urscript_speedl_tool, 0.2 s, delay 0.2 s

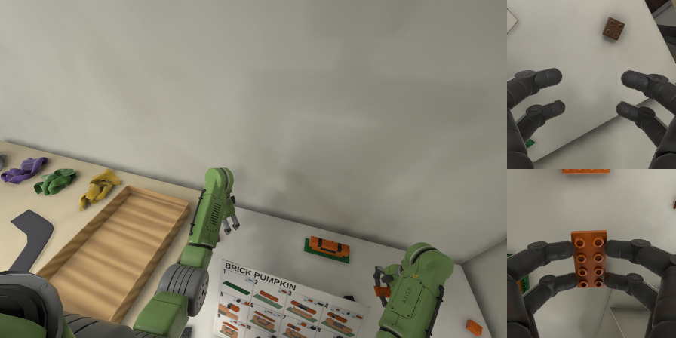R 447 774 203, 1 100 -1, -11 -1 -99, 26, tips 18 -22 130, 18 19 130, -18 20 130, -18 -22 130. L -112 722 444, 0 100 0, -54 0 84, 55, tips 18 35 135, 18 -36 135, -18 -35 135, -18 35 135. Base. Camera 1622, 0 69 73, 100 0 0

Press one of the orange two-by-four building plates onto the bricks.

speedl(in_tool([-0.147, -0.240, 0.025, -0.01, 0.01, 0.26]), a=5) # right
rq_move(233) # right
set_thumb([0.000, 0.000, 0.000]) # right
set_index([0.000, 0.000, 0.000]) # right
set_middle([0.000, 0.000, 0.000]) # right
set_ring([0.000, 0.000, 0.000]) # right
speedl(in_tool([0.000, 0.000, 0.000, 0.00, 0.00, 0.00]), a=5) # left
rq_move(144) # left
set_thumb([0.000, 0.000, 0.000]) # left
set_index([0.000, 0.000, 0.000]) # left
set_middle([0.000, 0.000, 0.000]) # left
set_ring([0.000, 0.000, 0.000]) # left
set_base([0.000, 0.000, 0.00])
